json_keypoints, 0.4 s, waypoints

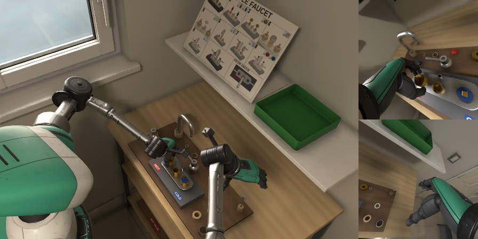R 570 27 327, 0 0 -100, 100 0 0, 96, tips 15 -12 123, 21 106 124, 4 106 125, -13 107 122, -28 104 102. L 441 348 91, 2 -1 -100, -54 -84 0, 41, tips 16 -19 124, 24 -75 125, 6 -75 125, -10 -40 66, -21 -39 60. Base. Camera 195 -479 1237, 22 65 -73, 95 -31 2
{"right": {"points": [569.8, 26.9, 447.0, 511.6, 27.2, 327.1, 627.6, 27.3, 326.9], "thumb": [14.9, -12.0, 123.1], "index": [21.1, 105.6, 124.2], "middle": [3.9, 106.3, 125.3], "ring": [-12.5, 106.7, 121.6], "little": [-28.2, 104.4, 102.2]}, "left": {"points": [439.2, 349.7, 210.7, 425.0, 322.2, 90.8, 458.0, 374.0, 90.7], "thumb": [15.6, -18.7, 124.3], "index": [24.2, -74.8, 125.3], "middle": [6.5, -75.4, 125.4], "ring": [-10.3, -40.3, 66.0], "little": [-21.1, -39.3, 59.5]}, "base": [0.0, 0.0, 0.000]}

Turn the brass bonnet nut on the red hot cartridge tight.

{"right": {"points": [570.0, 26.8, 447.2, 511.8, 27.1, 327.4, 627.8, 27.2, 327.1]}, "left": {"points": [440.8, 346.2, 210.9, 452.2, 317.7, 90.8, 431.8, 375.7, 90.9], "thumb": [15.8, -19.5, 124.3], "index": [24.2, -74.5, 125.3], "middle": [6.5, -75.4, 125.3], "ring": [-10.4, -40.2, 65.4], "little": [-20.8, -39.0, 59.7]}}
